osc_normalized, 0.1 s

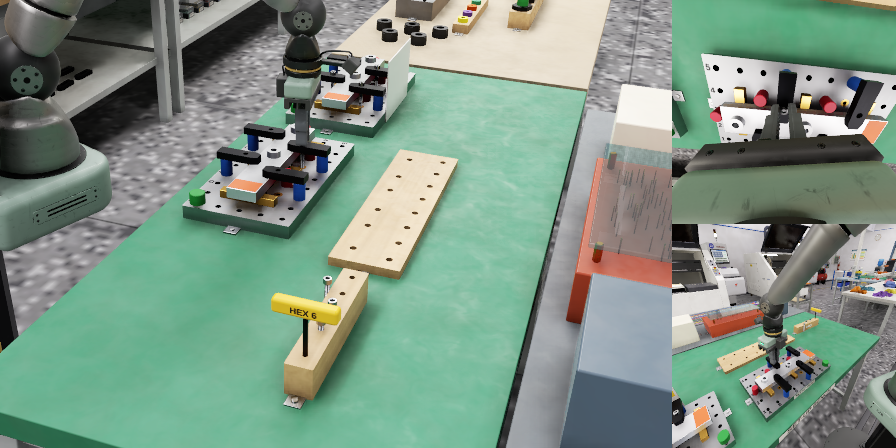R 391 -303 907, 0 0 -100, -86 -51 0, 12. Base. Camera -693 -1235 1547, 68 53 -50, 63 -78 3

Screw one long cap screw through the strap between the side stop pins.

[0.000, -0.001, -0.002, 0.002, 0.000, -0.335, 1.00, 0.000, 0.000, 0.000]
